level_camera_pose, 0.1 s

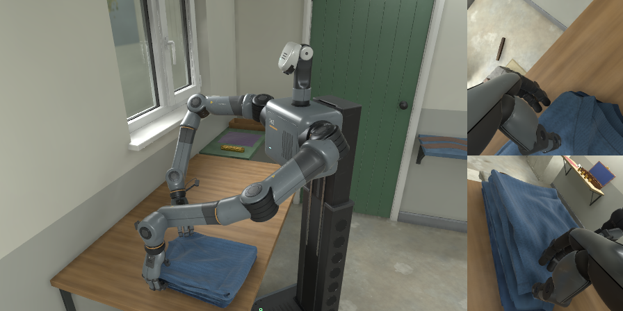R -211 811 1076, 1 100 1, 28 1 -96, 30, tips 17 24 123, 26 70 125, 6 70 125, -15 70 121. L -273 828 856, 28 82 50, 39 -58 72, 47, tips 17 -14 124, 26 -78 125, 6 -78 124, -15 -77 121. Base. Camera 895, -1 41 91, 100 3 0
R447703519501600501528501404030t500500500i500500500m500500500r500500500 L432707464528582550539442572047t500500500i500500500m500500500r500500500 B500500500

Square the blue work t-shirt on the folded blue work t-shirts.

R447701519501600501528501404030i500500499 L431707463529582550539442572045t500499500i500501500r500499500
